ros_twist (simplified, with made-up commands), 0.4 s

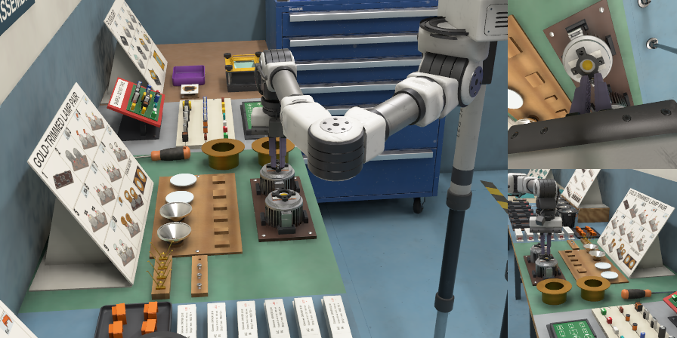R 565 -132 93, 0 0 -100, -98 20 0, 8. Base. Camera 766 1242 741, -10 -90 -43, -99 12 -2

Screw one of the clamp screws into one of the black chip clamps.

twist: {linear: {x: 0.000, y: 0.000, z: -0.006}, angular: {x: 0.00, y: 0.00, z: 0.00}}
gripper: {position: 0.000}
cmd_vel: {linear: {x: 0.000, y: 0.000}, angular: {z: 0.000}}
